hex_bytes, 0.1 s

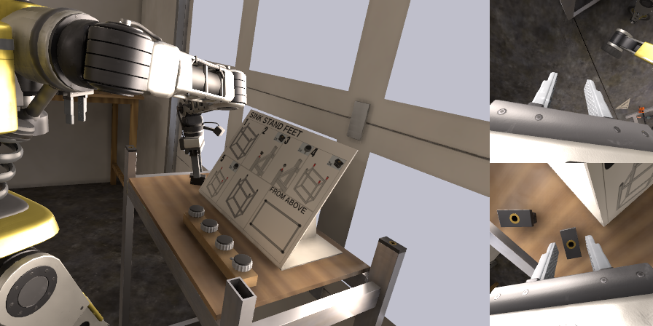R -100 376 1026, 20 98 0, 0 0 -100, 46. L -485 257 1020, 0 100 0, -18 0 -98, 46. Base. Camera 421, 4 30 95, 99 -14 0

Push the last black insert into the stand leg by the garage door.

7FF80080680080080094480080080080080080095A800800800
